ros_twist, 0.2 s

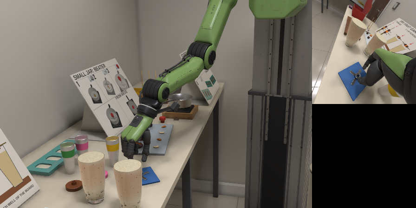R 633 -238 58, 0 0 -100, 98 -19 0, 17, tips 15 24 124, 16 69 125, 7 44 74, -10 40 66. Base. Camera 1376 332 510, -80 -53 -28, -54 84 -5

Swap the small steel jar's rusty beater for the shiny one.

twist: {linear: {x: 0.001, y: 0.001, z: -0.041}, angular: {x: 0.00, y: 0.00, z: 0.00}}
gripper: {position: 0.019}
thumb: {thumb_x: 0.001, thumb_y: -0.011, thumb_z: 0.000}
index: {index_x: -0.005, index_y: 0.014, index_z: 0.000}
middle: {middle_x: 0.000, middle_y: 0.000, middle_z: 0.000}
ring: {ring_x: 0.000, ring_y: 0.000, ring_z: 0.000}
cmd_vel: {linear: {x: 0.000, y: 0.000}, angular: {z: 0.00}}
